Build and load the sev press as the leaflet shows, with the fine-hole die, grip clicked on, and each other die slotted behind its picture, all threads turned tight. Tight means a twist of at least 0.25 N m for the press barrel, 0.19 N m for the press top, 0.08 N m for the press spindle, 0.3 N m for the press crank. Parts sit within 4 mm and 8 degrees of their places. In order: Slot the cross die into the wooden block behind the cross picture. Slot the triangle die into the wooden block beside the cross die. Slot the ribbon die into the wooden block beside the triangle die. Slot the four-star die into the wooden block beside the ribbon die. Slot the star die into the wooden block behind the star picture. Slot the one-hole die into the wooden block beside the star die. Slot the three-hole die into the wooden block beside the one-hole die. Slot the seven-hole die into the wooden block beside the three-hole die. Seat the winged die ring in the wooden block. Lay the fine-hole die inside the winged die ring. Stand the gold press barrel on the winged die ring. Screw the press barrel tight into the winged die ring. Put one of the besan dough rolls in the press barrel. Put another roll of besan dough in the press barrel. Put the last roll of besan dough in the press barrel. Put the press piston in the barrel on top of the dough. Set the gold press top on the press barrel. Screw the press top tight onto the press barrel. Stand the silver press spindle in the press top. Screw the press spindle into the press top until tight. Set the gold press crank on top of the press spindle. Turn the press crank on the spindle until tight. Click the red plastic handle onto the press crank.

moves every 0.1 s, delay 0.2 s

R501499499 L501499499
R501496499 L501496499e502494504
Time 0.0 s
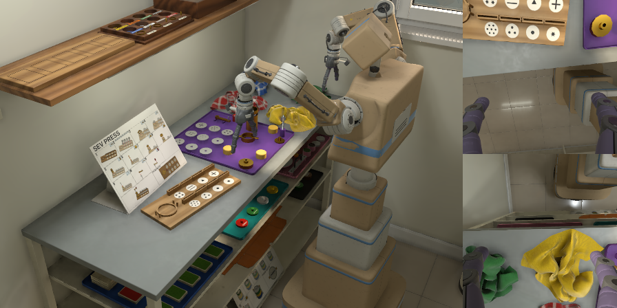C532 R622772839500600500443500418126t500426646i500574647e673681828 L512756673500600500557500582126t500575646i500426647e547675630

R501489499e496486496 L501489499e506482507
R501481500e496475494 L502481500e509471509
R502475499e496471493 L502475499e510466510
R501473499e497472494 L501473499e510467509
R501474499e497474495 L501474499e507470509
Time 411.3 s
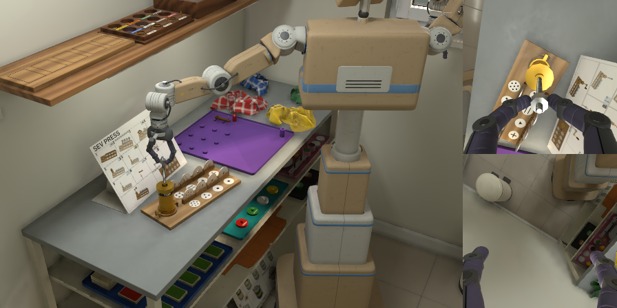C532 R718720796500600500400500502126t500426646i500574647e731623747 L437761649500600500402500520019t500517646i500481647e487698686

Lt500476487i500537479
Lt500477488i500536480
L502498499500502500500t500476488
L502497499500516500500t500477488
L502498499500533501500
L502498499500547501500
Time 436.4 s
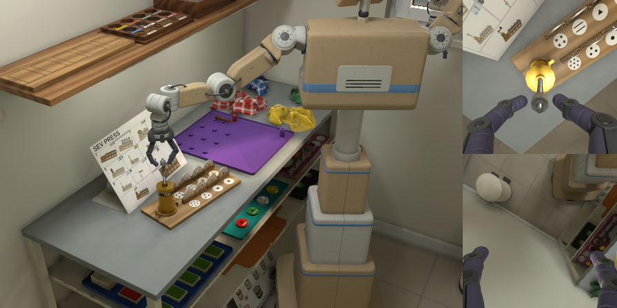C532 R718720796500600500400500502126t500426646i500574647e731623747 L437763650500600500583500555032t500525646i500476647e490703686

L502499500500445500500e495492502
L501498499500444500500e498497501
L501498499500445500500e500500500
L501498499500445500500e500500500
L502499499501445500500e500500500
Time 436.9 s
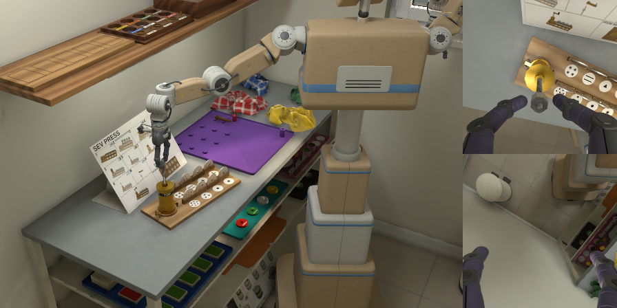C532 R718720796500600500400500502126t500426646i500574647e731623747 L437763650500600500496500600032t500525646i500476647e488699687

L501499499501445500500e500500500
L501499500500444500500e500500500
L501499500500449500500e500500501
L501499499500458500500e501501500
L501498499500472500500
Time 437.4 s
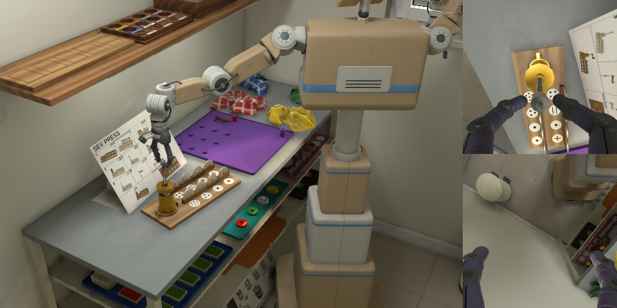C532 R718720796500600500400500502126t500426646i500574647e731623747 L437764650500600500415500553032t500525646i500476647e488699687

L501498499500487500500
hold
hold
Lt500495500i500505500
hold
Lt500495500i500505500
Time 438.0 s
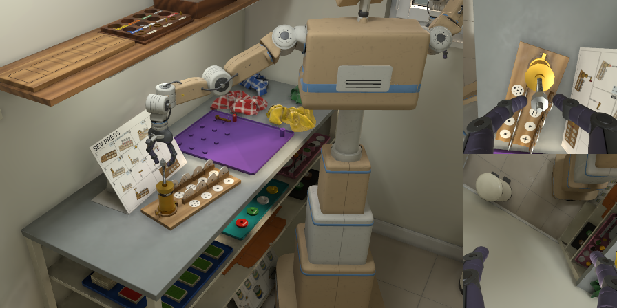C532 R718720796500600500400500502126t500426646i500574647e731623747 L437763650500600500407500537031t500524646i500476647e488699687

Lt500495500i500505500
Lt500495500i500505500
Lt500499500i500501500
Lt500491496i500515494
Lt500482491i500528486
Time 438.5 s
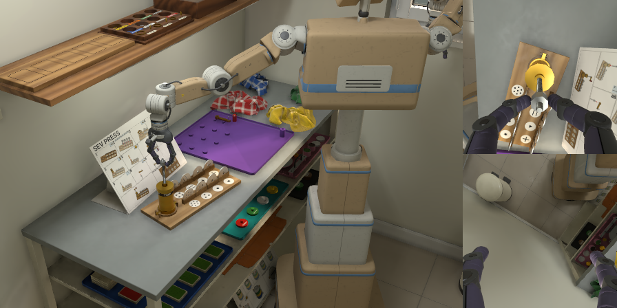C532 R718720796500600500400500502126t500426646i500574647e731623747 L437763650500600500407500537017t500517646i500483647e488699687

Lt500475487i500537478
L502498499i500536479
L502498499500502500500
L501497499500515500500
L501497499500531501500
L502498499500545501500
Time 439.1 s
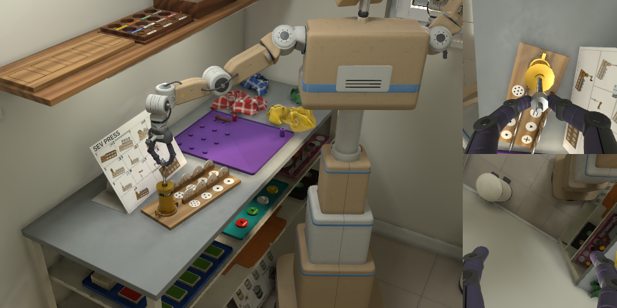C532 R718720796500600500400500502126t500426646i500574647e731623747 L437764650500600500414500550015t500516645i500484646e488700686

L501498499500553500500
L501498499500555500500
L501498498500554501500
L501498499500555501500
L501498499500556500500
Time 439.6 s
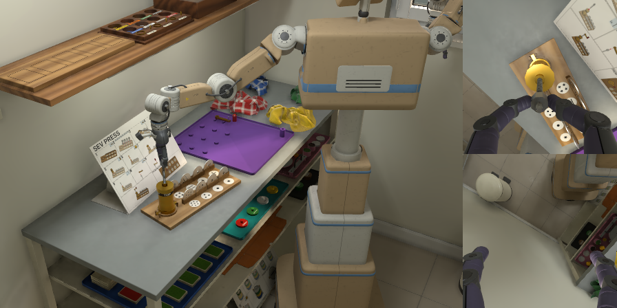C532 R718720796500600500400500502126t500426646i500574647e731623747 L437764649500600500494500600015t500516645i500484646e493707685

L501498499500555500500
L501498499501556501500
L501498499501554501500
L501498499500555500500
L501498499500554500500
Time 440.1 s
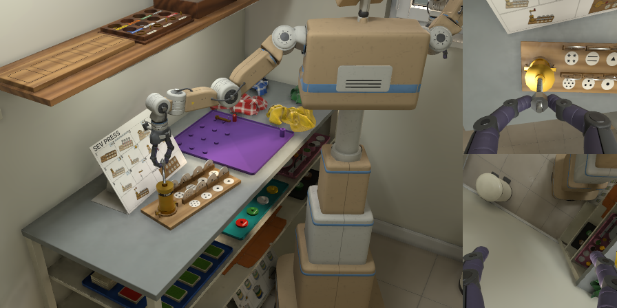C532 R718720796500600500400500502126t500426646i500574647e731623747 L437764649500600500577500564015t500516645i500484646e496710684

L501498499500555500500
L501498500500555500500
L501498500500555500500
L501498500501555500500
L501498500501556500500
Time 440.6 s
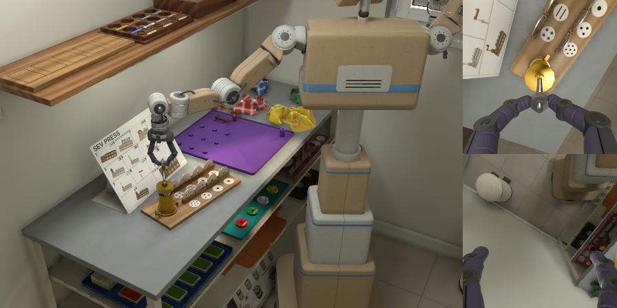C532 R718720796500600500400500502126t500426646i500574647e731623747 L437764649500600499595500469015t500516645i500484646e496709681

L501498500500555500500
L501497500500555500500e499496497
L501498500500554500500e500501500
L501498500500555500500e500501501
L502498500500555500500e500500500
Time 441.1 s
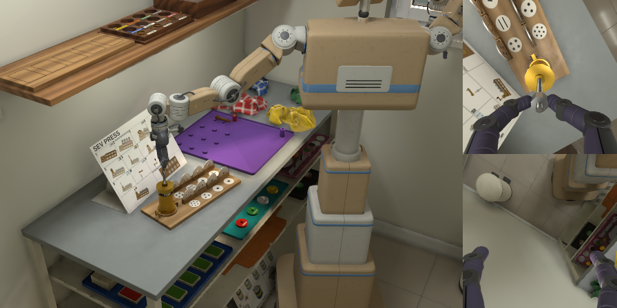C532 R718720795500600500400500502126t500426646i500574647e731623747 L437764649500600500522500402015t500516645i500484646e495706679

L502498500500554500500e500500500
L502498499500555500500e500501500
L501498499500554500500e500500500
L501497500500546501500
L502497500500536501500e500500500
